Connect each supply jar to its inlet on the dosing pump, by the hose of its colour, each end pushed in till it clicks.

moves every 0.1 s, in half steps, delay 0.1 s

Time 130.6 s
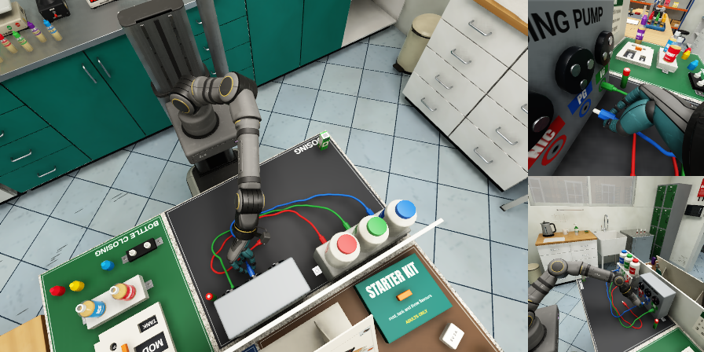C563 R477709285538582457412518455004t514528605i514551606m506538553e473650395

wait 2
R505500490505498502500
R510500481508498505500
R511500479508498505500
R510500481
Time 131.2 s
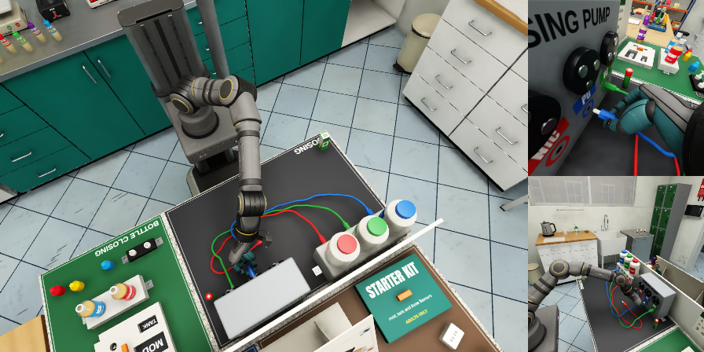C563 R478709283537584460412517455004t514528605i514551606m506538553e473652392

R508500486
R506500489
Rt502512496i501487495
hold
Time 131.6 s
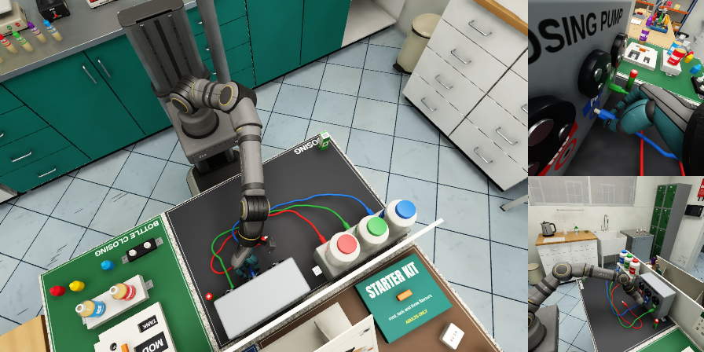C563 R479709281537585461412517455004t514528605i514551606m506538553e473654390

hold
Ri502488496
Rt502514495i502487495
Rt503517494i503484494
Rt503520492i503481492
R502498493t503523490i504478490
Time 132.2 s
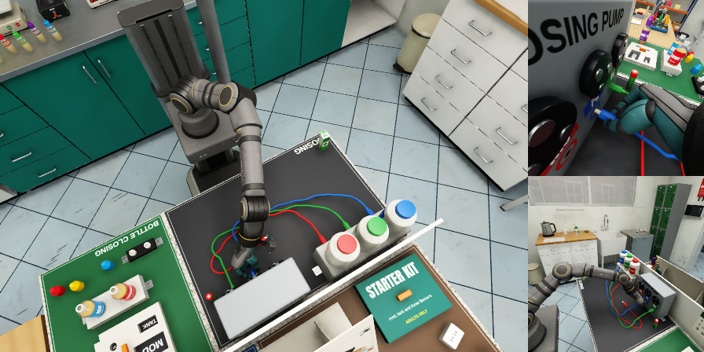C563 R480709281537584461412517455004t514528604i513551605m506538553e473654390

R503498490t504525489i505476489
R506498487t504526489i505475488
R506500489
R508500488
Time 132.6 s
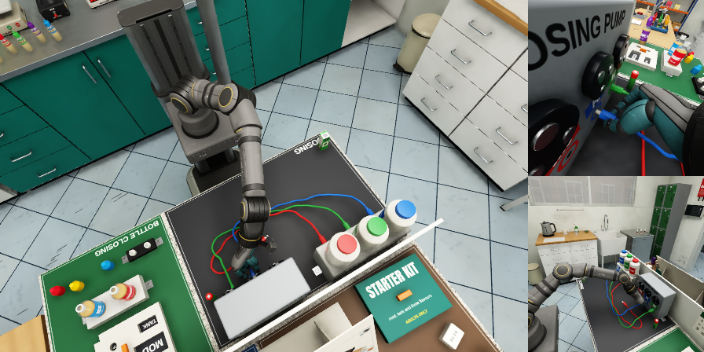C563 R480708281537585461412517455003t513529604i513551605m506538553e472655389

R510502488
hold
R507500491
hold
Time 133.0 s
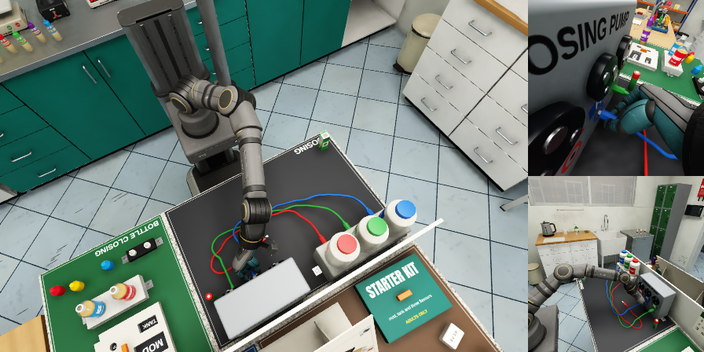C563 R481709280536585461412517455003t513529604i513551605m506538553e472656388

hold
hold
R503500497t505519492i504480492
R498502501497500499500t501507498i501493498
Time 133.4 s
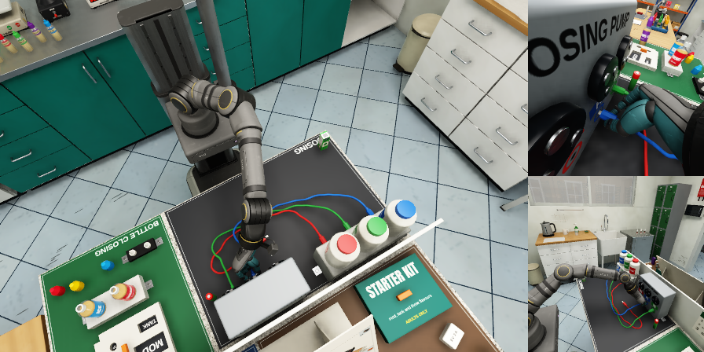C563 R481708280536585461412517455003t513529604i513551605m506538553e472655388

R495504508489508494500t500499500i500501500
R491506514479516491500t500499500i500501500
R486508520472524487500t500498500i500501500
R485508523469526486500t500498500i500502500
